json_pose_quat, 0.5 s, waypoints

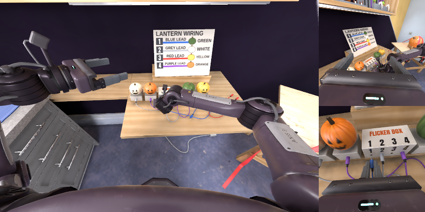R 609 3 51, 73 4 -68, 6 -100 0, 11. L 452 170 378, 71 -67 -19, -69 -72 -3, 110. Base. Camera 133 5 567, 65 2 -76, 4 -100 0
{"right": {"position": [0.609, 0.003, 0.051], "rotation": [0.012, -0.916, -0.026, -0.401], "gripper": 0.011}, "left": {"position": [0.452, 0.170, 0.378], "rotation": [0.226, 0.713, -0.295, 0.595], "gripper": 0.110}, "base": [0.000, 0.000, 0.000]}

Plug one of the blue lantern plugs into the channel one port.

{"right": {"position": [0.615, 0.003, 0.051], "gripper": 0.000}, "left": {"position": [0.452, 0.169, 0.378], "rotation": [0.225, 0.713, -0.296, 0.595]}}
